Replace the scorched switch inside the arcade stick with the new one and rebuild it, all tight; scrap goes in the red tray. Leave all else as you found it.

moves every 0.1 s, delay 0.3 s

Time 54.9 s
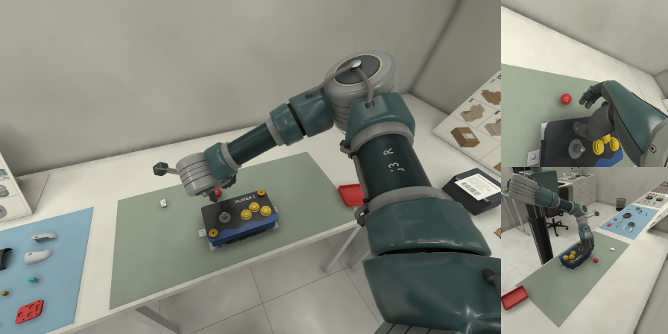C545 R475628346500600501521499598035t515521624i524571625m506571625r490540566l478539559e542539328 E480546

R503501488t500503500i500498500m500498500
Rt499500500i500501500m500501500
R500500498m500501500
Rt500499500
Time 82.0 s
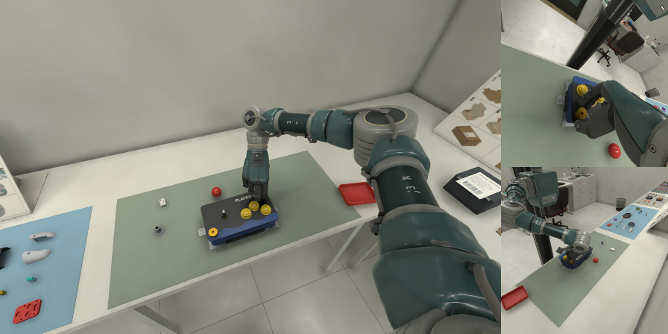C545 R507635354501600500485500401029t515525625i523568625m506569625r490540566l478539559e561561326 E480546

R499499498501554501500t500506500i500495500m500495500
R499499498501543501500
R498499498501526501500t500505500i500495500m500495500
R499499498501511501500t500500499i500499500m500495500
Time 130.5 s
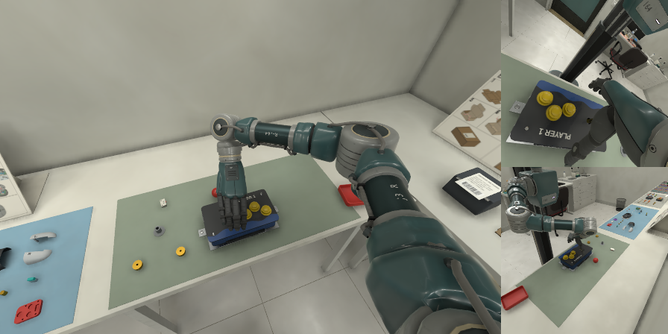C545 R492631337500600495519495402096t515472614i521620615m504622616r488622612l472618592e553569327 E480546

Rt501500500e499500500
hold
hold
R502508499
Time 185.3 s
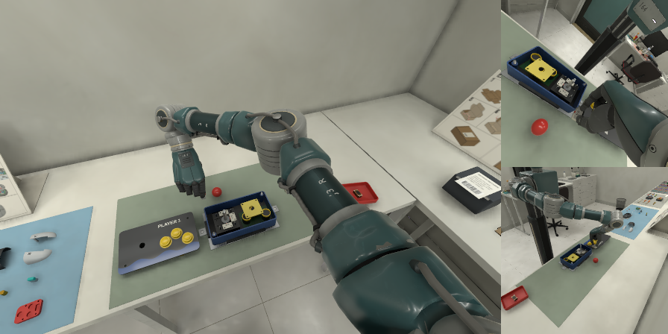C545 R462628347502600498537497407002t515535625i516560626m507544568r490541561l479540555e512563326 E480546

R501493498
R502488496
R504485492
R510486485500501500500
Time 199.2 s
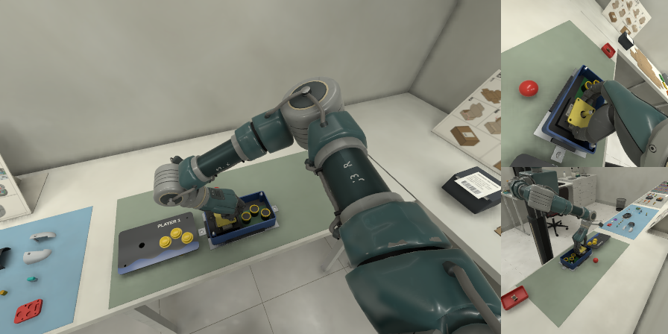C545 R480638334500600499594500535052t514513624i524580625m507580626r490542557l478541552e526550329 E480546

R500501499498502498500
R500502499
R499503499
R500503498
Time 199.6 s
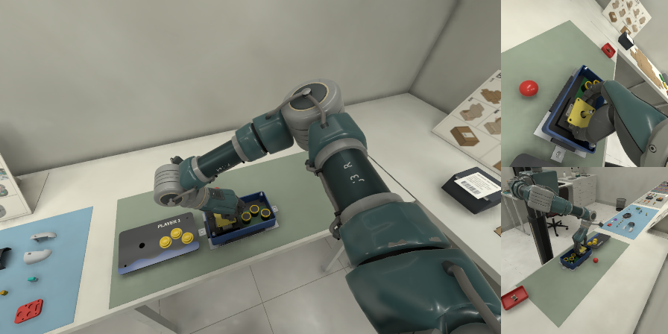C545 R480638334501600499594500535052t514513624i524580625m507580626r490542557l478541552e526551329 E480546

R500503498t501508500
R500502499
R499503499
R499503499
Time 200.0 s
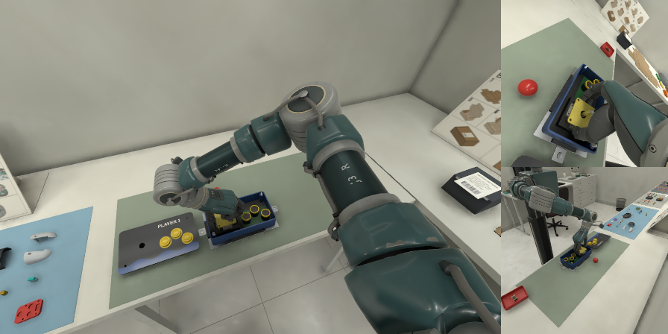C545 R480640334502600497594499533052t514513624i524580625m507580626r490542557l478541552e525552329 E480546

R499503499
R500500499
hold
hold
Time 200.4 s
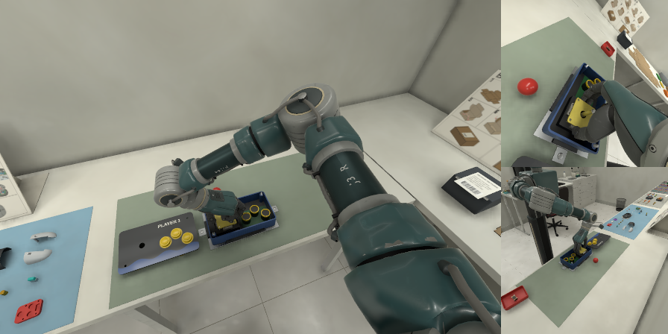C545 R480641334502600497594499533052t514513625i524580625m507580626r490542557l478541552e525553329 E480546

hold
hold
hold
Rt501505500i500498500m500497500
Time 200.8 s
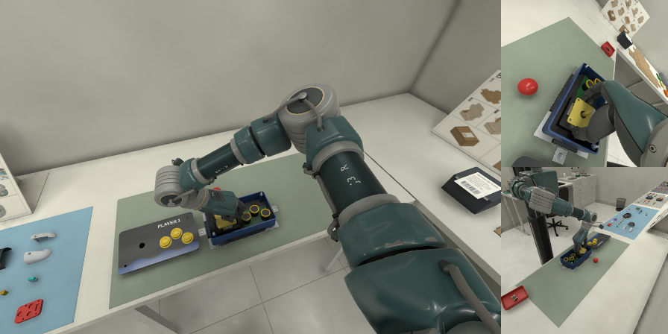C545 R480641334502600497594499534052t514513625i524580625m507580626r490542557l478541552e525553329 E480546

Rt500501500i500499500m500499500
Rt500499500i500501500m500501500
R499499499t500499500i500502500m500502500
R499496499t500498500i500502500m500502500
R499492499500501500500t500497500i500503500m500503500
R500489498500504500500t500498500m500503500r500499501l500500501
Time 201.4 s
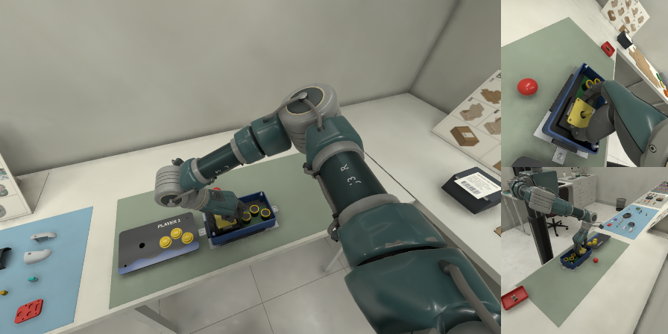C545 R480641334502600497594499533055t514511625i524581625m507581626r490542557l478541552e525553329 E480546

R500486498500509499500i500502500r500500503
R499486499500522499500r500500504l501497503
R499486499501535499500r500500504l501498504e495496499
R499487499501545498500t501500500r500500503e493496499
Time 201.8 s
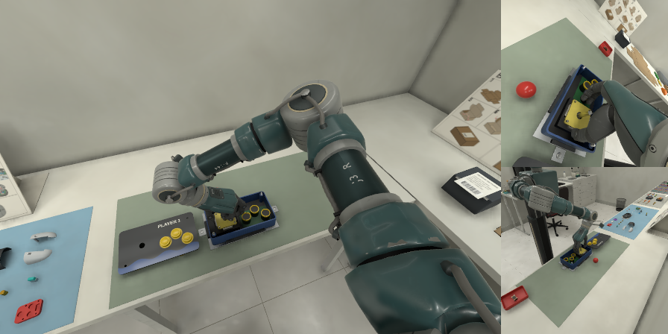C545 R480638334502600497595499530060t514509625i524584625m507584626r490542558l478541553e526551329 E480546

R499486499501549498500r500500502e498499500
R500488499500550498500r500500502l500500502e508504501
R502489500500550499500e516506502
R504489500500548499500r500499501l501500502e521503502
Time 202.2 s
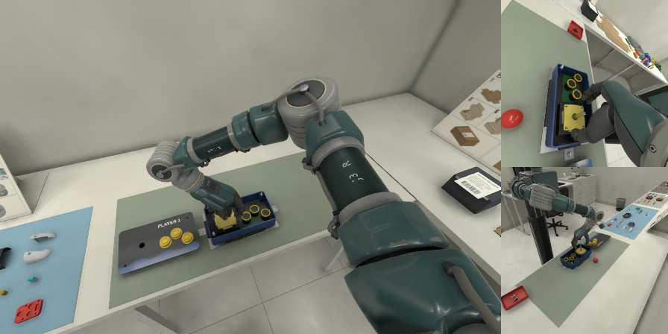C545 R480632334503600498598497479061t515509625i524584625m507585626r490542563l479539557e524550329 E480546

R506489499499545499500r500499501
R506490499499536499500
R505493499499525499500r500499501
R503496499500513499500
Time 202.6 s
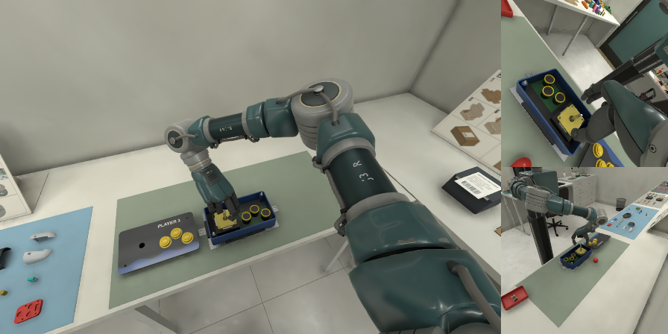C545 R481627334503600496561495421061t515509625i524584625m507585626r490541565l479539559e530551329 E480546

hold
hold
hold
Rt500499500i500503500
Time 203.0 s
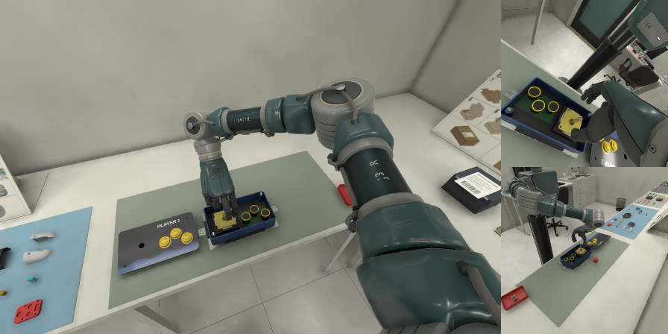C545 R483625334503600494534494406061t515509625i524584625m507585626r490540566l479539559e538551330 E480546

Rt500488500i500515498m500508499r500499505l500500502
Rt499472495i499530491m499524494r499509529l500500515
Rt500463486i497537484m498534489r496545547l497520540
Rt498469483i497529484m498531487r497579534l492561538
Rt500482486m498519490r499577507l490580508
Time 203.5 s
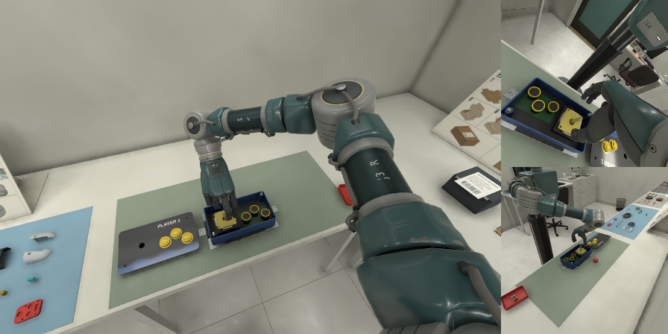C545 R483625334503600494534494406068t515505625i524590625m507587626r490540567l479539560e538550330 E480546

Rm499512493r501540493l492561483
Rr501518491l499525484
Rm500503498l501507493
R494500497t500504505i500495505m500494505r500497503l502500501
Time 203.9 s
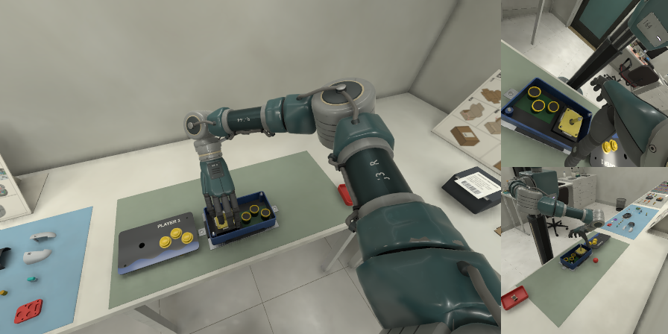C545 R483625334503600494534494406096t514466609i521628608m504625612r487613613l471596603e538551330 E480546

R485500494m500494505r500495504
R474499490501500501500t500505504i500495504m500494504r500495504
R463499487502500501500t500505503i500495504m500496503r500496503l501496504
R456500484503500501500l501497503
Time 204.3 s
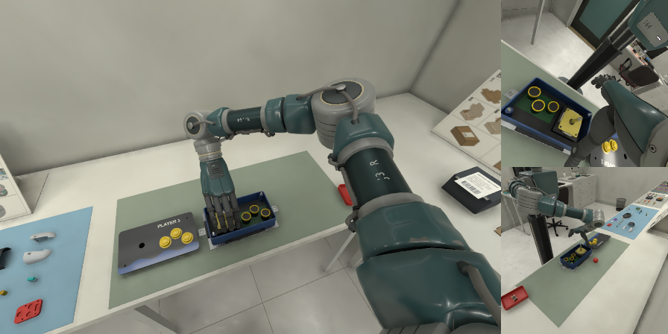C545 R482625334503600494534494406096t515465608i521629608m504629610r488629606l470622587e538551330 E480546

R453503483503500501500l501498502
R453507483503500502500t500499499i500498501
R454513483503500502500t500502501i500496502m500498501
R457520484503500501500t501500500i500499500m500499500
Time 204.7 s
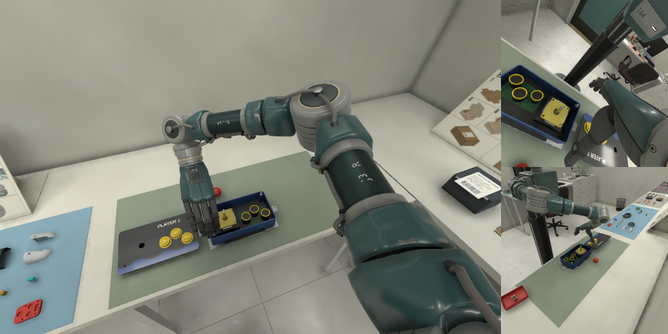C545 R469625330502600497534496406096t515471613i521622614m504622615r488622611l471618591e527552329 E480546

R463524486503500501500t500502501i500499500m500499500
R471524489t500503502i500499501m500499501
R480520493t500499500i500502500m500501500
R488513495501500501500t500499499
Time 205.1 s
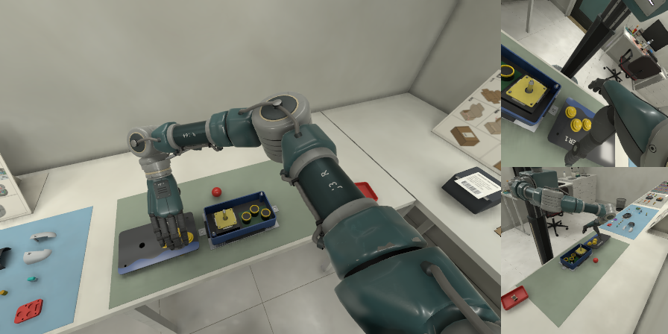C545 R450630324500600501534501406096t515473614i521619616m504621616r488622612l471618591e511556326 E480546

Rt500499499
hold
hold
hold
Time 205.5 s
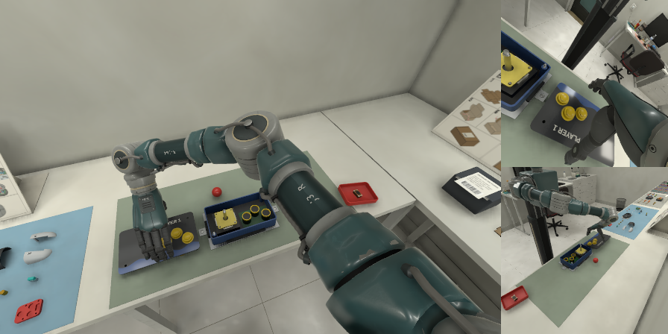C545 R441638321499600503534503406096t515473614i521621615m504621616r488621612l471618591e502562322 E480546

R500500499
R500501499
R501508499
R501516499500499500500
R501520499e496520496
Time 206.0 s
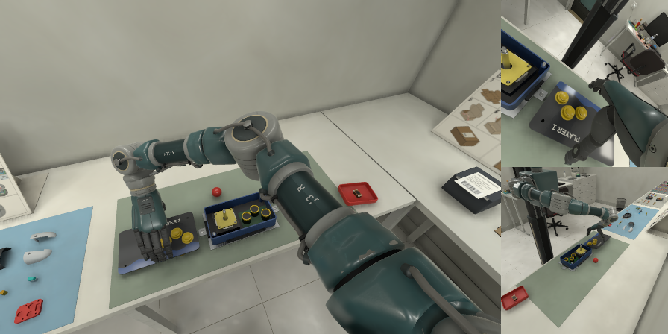C545 R441638321499600503534503406096t515474614i521621615m504621616r488621612l471618591e502562322 E480546

R500519499e499523495
R500516499e497520496
R500513499t500502502i500494503m500497502r500498502l500498502e498515496
R500507498t500505504i500492505m500495504r500493506l500496504e497511498
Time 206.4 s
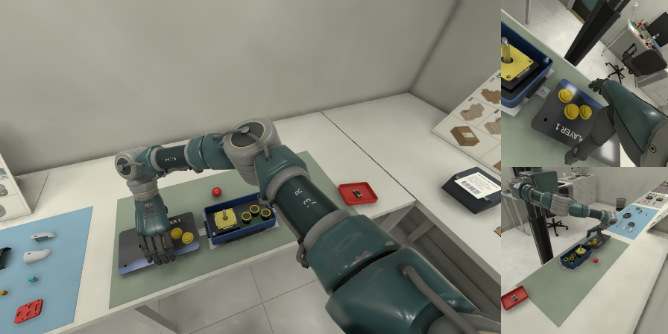C545 R441644321499600503535503406096t515474614i521621615m504621616r488621612l471618591e501566321 E480546

Rt500505503m500495504l500495504e499508499
Rt500501500i501500500m500495503r500494504l500495504
Rt500500499i500497501m500499500r500494503l500494504e499506499
Rt500508503i500492503m500497500l500495504
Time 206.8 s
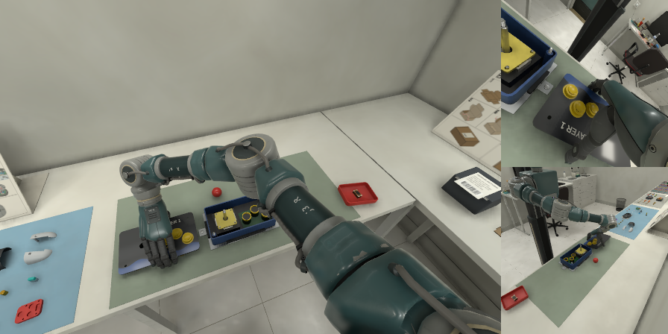C545 R441650321499600503535503406096t515475616i521616618m504619618r488619614l471616593e501573320 E480546

Rt501519507i500487505m500495501
Rt501526508i500485505m500493501r500496501
Rm500494501r500495502
Rt499524506i499482506m500493502r500494502l500498501
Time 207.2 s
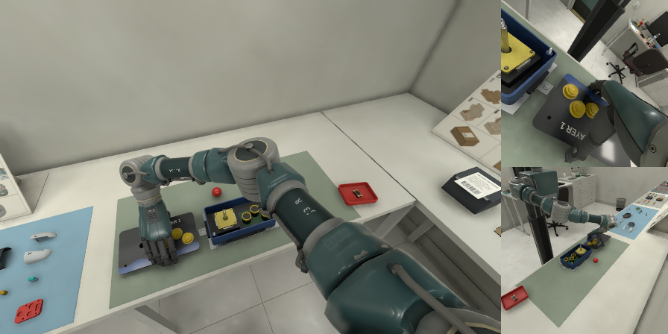C545 R441649321499600503535503406096t515476616i521614619m504615620r488613619l471609599e502574320 E480546

hold
Rt497522505i500480506
hold
R500500499
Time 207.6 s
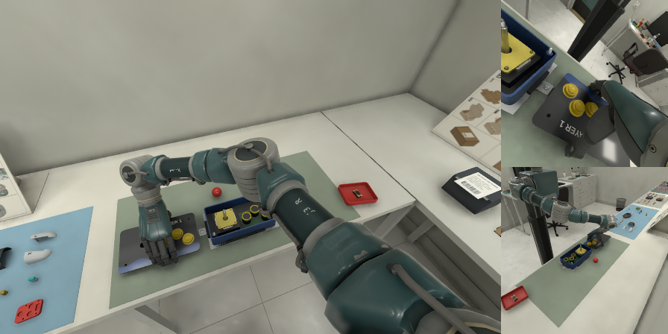C545 R441649321499600503535503406096t517481619i521615619m504612620r488613619l472607601e502574320 E480546

R500498499
R500495499
R500491499
R500487498t497521505m501492502r501493502
R500485499
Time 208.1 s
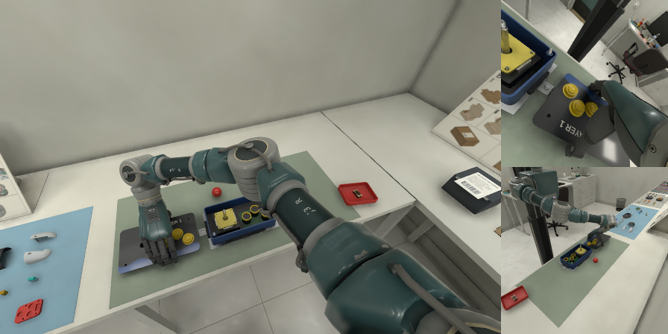C545 R441649321499600503535503406096t516482619i521614619m504613621r488613619l472605601e502574320 E480546

R500485499
R500490498
hold
hold
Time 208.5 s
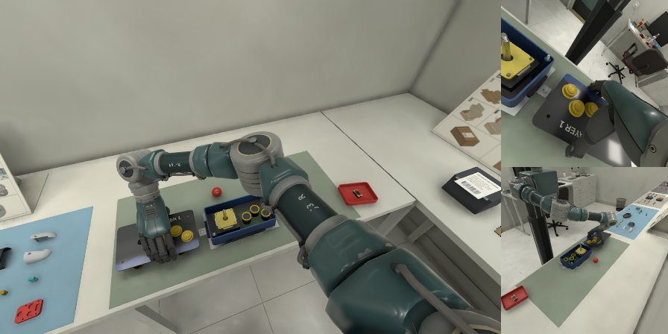C545 R441644321499600503535503406096t516481619i521614619m504612621r488613619l472605601e503572321 E480546

hold
R507491502
R516482505500499499500t496521504
R525473508499500499500
R530471509498500499500
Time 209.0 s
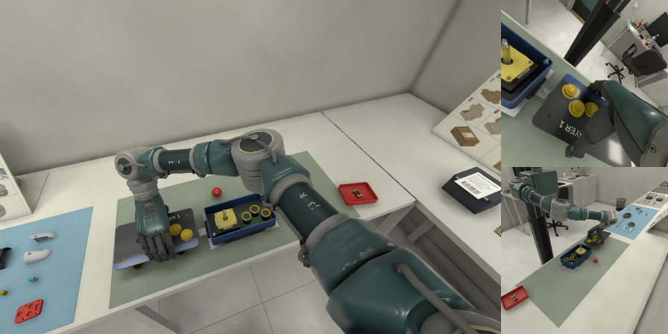C545 R441642321499600503535503406096t515481619i521614619m504612621r488613619l472605601e504571321 E480546

R534471511498500499500
R537476512498499498500
R540482513498499498500
R542488514497500498500
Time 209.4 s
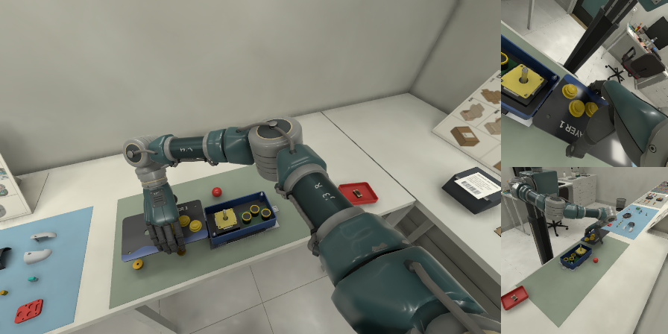C545 R450633324500600502535502406096t515482619i521614619m504612621r488613619l472605601e513565326 E480546

R543493514497500498500t497519504i499479506
R544497514498500497500
R544498513498499497500
R543497513
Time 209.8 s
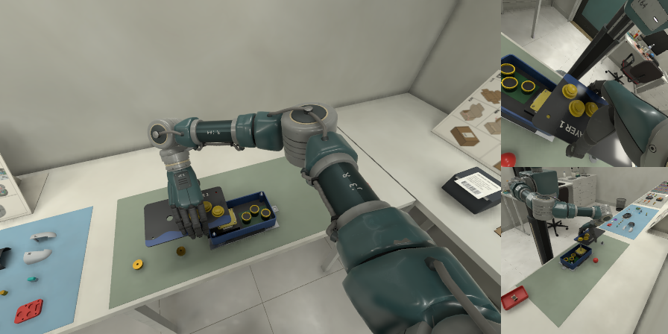C545 R466626329502600499536498407096t515482619i521614619m504612621r488613619l472605601e527561329 E480546

R540497513499500499500e528495499
R536498512499500499500e524489498
R527502508e514490499
R517506505
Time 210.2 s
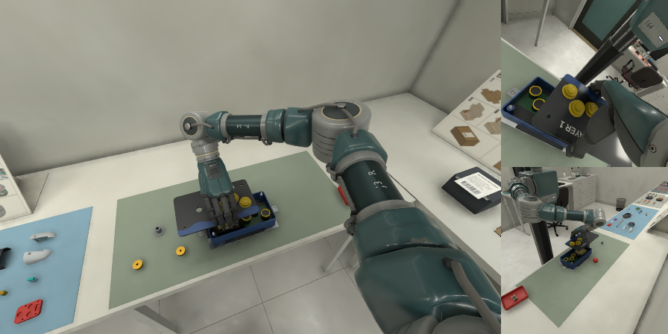C545 R484625335505600495537494407096t515482619i521614619m504612621r488613619l472605601e541560329 E480546

R508515502
R503521500t497518504r500492503
R500522498
R500518498
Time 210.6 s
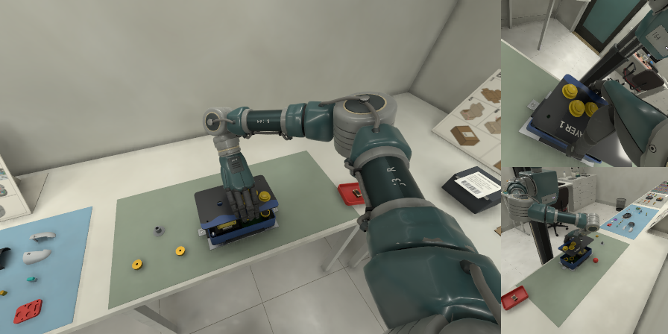C545 R496625339505600494537493407096t515482619i521614619m504612621r488613619l472605601e548556329 E480546

R500516498
R500513499r501491503
R499508499
R499502499
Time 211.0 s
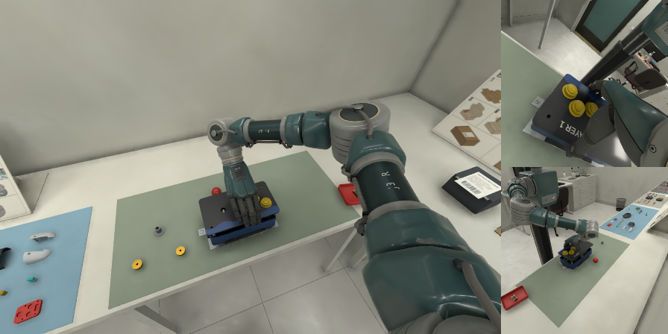C545 R497634339506600494537493407096t515482619i521614619m504612621r488613619l472605601e548560329 E480546

hold
hold
hold
Rt497517504
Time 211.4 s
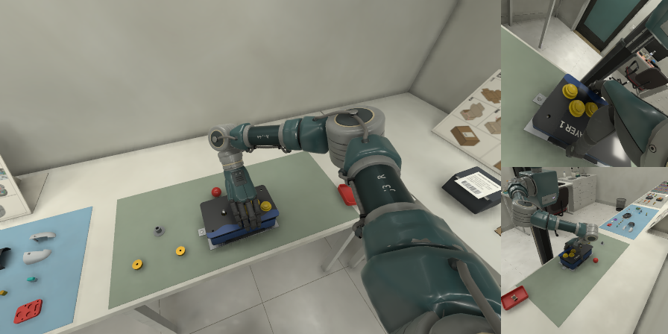C545 R497638339506600494537493407096t515481619i521614619m504612621r488613619l472605601e547562329 E480546

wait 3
R500501499501501501500
R500502499
R500503499t497517504i500478507m500492502r500491503
R499502499
R499502498
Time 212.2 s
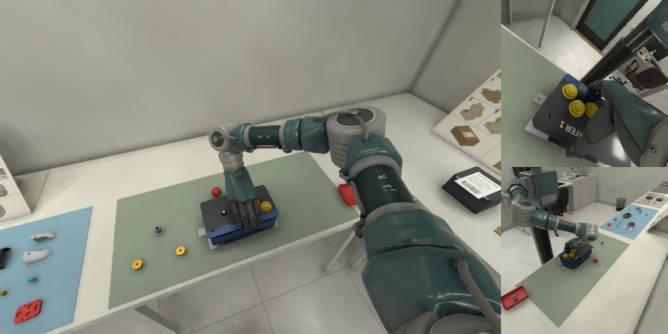C545 R497638340505600495536494407096t515481619i521614619m504612621r488613619l472605601e547562329 E480546

R500502498t497515504i500479506m500493501
R500499499t497513503i500481506m500494501
Rt497512503i500482506
hold
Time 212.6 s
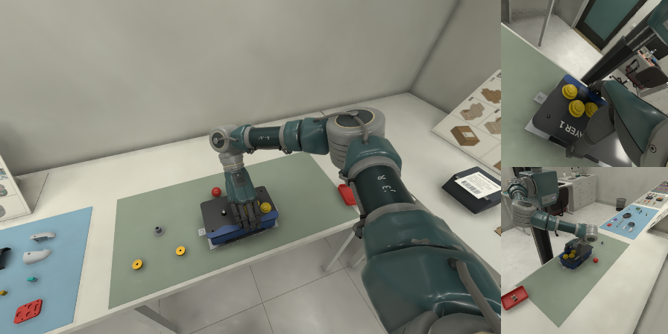C545 R497639340505600495536494407096t515481619i521614620m504612622r488612619l472605601e547563329 E480546

R499499498i499481506
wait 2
Rt497512503i500482505m500495501
R500500499t497511503i500483505
R500501499t497510503i500484505r501492502
R500501498i500483506
R500502498t497511503i500482506
hold
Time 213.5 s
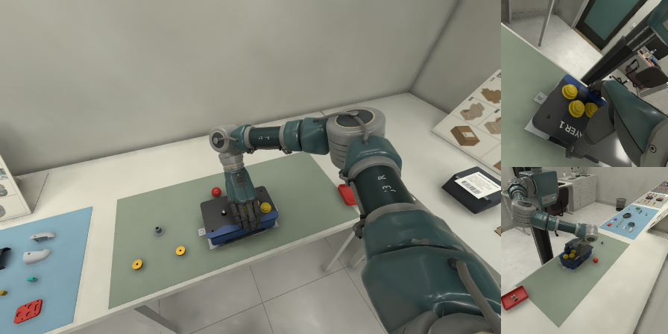C545 R497639340505600495536494407096t515480619i521614620m504612622r488612619l472605601e547563329 E480546

R500501499t497511503i500484505m501496501r501494502
R500500499t497510503
R500499498i500485505
Rt498509502
R499498498i499484505m500496500r500493502
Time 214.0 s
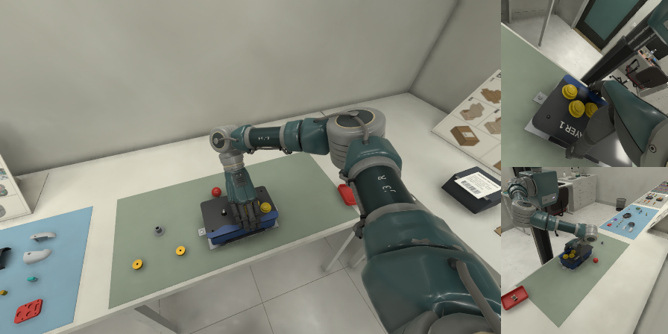C545 R497639340504600495536494407096t515480619i521614620m504612622r488612619l472605601e547563329 E480546

hold
R498500498t497510503i499483505m500496501
Rt497515504i500481505m500494501r501492502
R499502499t497518505i500479506
R500502499i500480506r501493502
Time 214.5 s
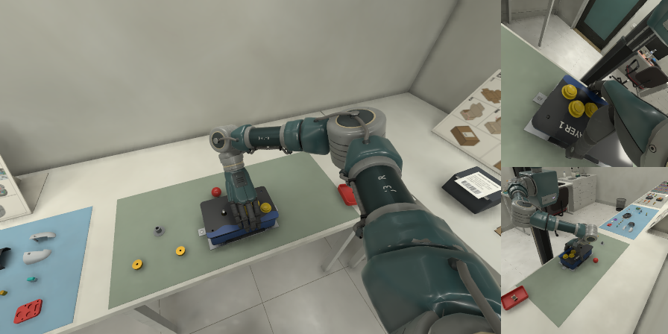C545 R497639339505600495536494407096t515480618i521613620m504612622r488612619l472605601e548563329 E480546

hold
R500502498t497517504
Rt497516504i499481505
R500501498t497514503m501495501
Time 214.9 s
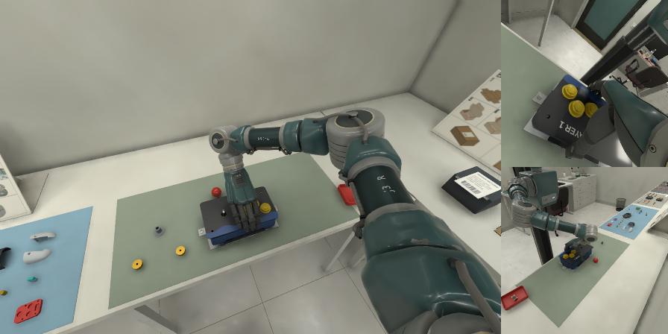C545 R497640339505600495536494407096t515480619i521613620m504612622r488612619l472605601e547563329 E480546

R500501499t497513503i499482505
R500501499499500500500
R499501499t497515504i500480506m500494501
R499501499t497516504
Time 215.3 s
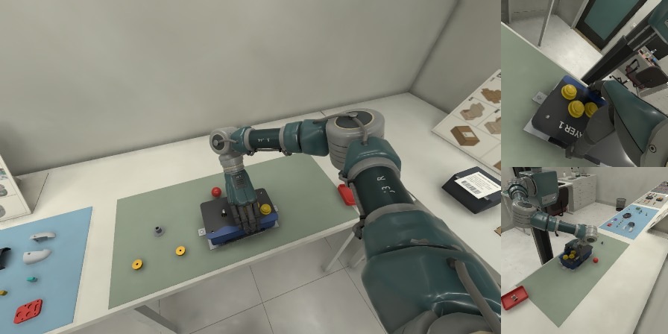C545 R497641339505600495536494407096t515480619i521613620m504612622r488612619l472605601e547564329 E480546

R499501499i500479506
R500501499
R500502498t497515504i499480506
R500502498
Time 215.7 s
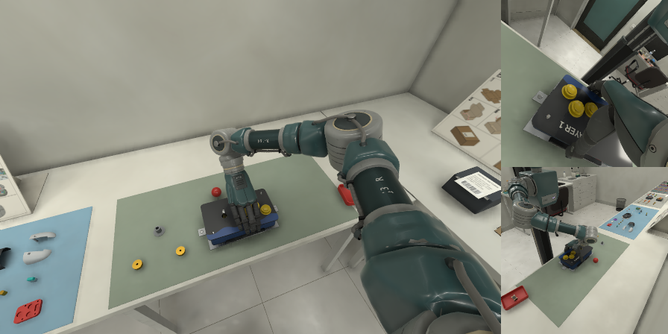C545 R497641339505600494536493407096t515480619i521613620m504612622r488612619l472605601e547564328 E480546

R500502498499500500500
R500503499
Rt496514503i500480506
R500502499
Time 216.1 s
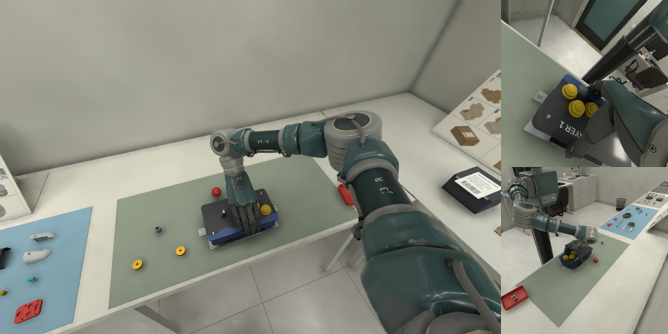C545 R497642339505600494536493407096t515480619i521614620m504612622r488612619l472605601e547565329 E480546

R500501499
R500501498500500501500
R500501498501500501500t497515503i500478506m501493501r500491503
R500499499500500500500
hold
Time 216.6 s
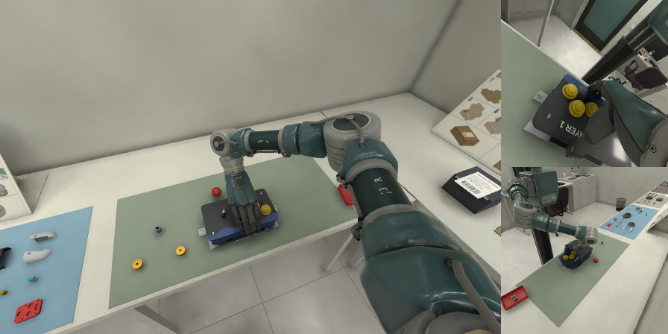C545 R497642339504600493536492407096t515481619i521614620m504612622r488612619l472605601e547565329 E480546

hold
hold
hold
R499500499t496507502i500489504m500497501r500495502
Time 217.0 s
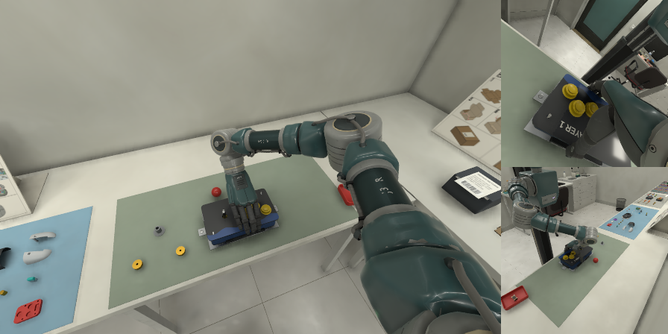C545 R498642339504600494536492407096t515481619i521614620m505612622r488612619l472605601e547565329 E480546

Rt500501500i500500501m500500501r500500501
Rt500499499i500501499m500501499r500501499l500501499
Rt498499499i500500499m500501498r500501499l500502499
Rt501498499i500500499m500502498r500501498l500503498
R500498498t501497499i500502498m500503498r500502498l500503498
R500494498t500492495i500507494m500508494r500510492l500509493
R499488499t498492494i500506495m500507495r500509493l500510492
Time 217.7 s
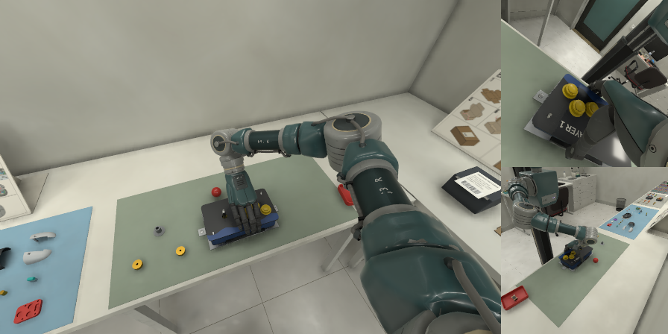C545 R497642339504600493536492407096t515479618i521616619m505614621r488614618l471607600e547565328 E480546

R499481499501498500500t499496497i500504497r500506496l500508493
R500477499501495500500r500501499
R501478498502490501500
R501481499503486502500
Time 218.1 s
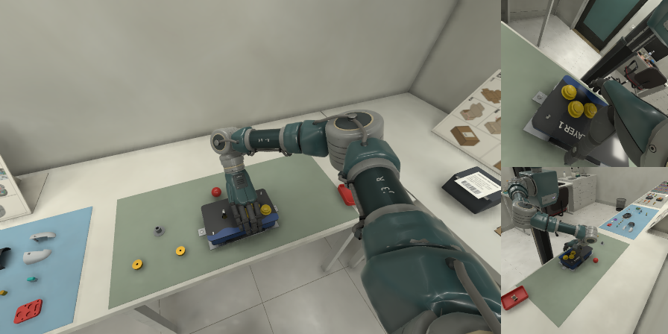C545 R497640339504600493536492407096t515471613i521622614m505621615r488623611l471616594e547564329 E480546

R501484499503485503500i500499501
R501486499503488502500
R501491498502493501500
hold
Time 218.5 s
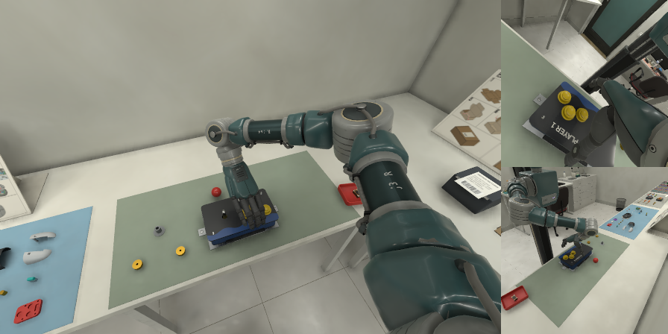C545 R498631339503600497548496412096t515471613i521623613m505622614r488623611l471619590e549559329 E480546

hold
hold
hold
hold
